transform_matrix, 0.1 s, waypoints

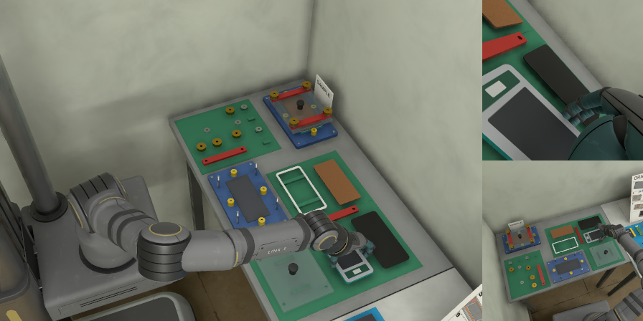R 553 -211 821, 0 0 -100, 100 6 0, 66, tips 12 2 105, 18 80 105, 4 80 105. Base. Camera 89 -765 1923, 23 62 -75, 94 -35 0
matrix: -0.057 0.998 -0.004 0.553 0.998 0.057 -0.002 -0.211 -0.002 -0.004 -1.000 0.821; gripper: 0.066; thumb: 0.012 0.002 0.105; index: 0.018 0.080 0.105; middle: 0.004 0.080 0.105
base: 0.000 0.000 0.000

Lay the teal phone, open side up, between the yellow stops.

matrix: -0.061 0.998 0.004 0.549 0.998 0.061 0.001 -0.204 0.001 0.005 -1.000 0.856; gripper: 0.052; thumb: 0.015 0.040 0.098; index: 0.017 0.054 0.104; middle: 0.004 0.067 0.105
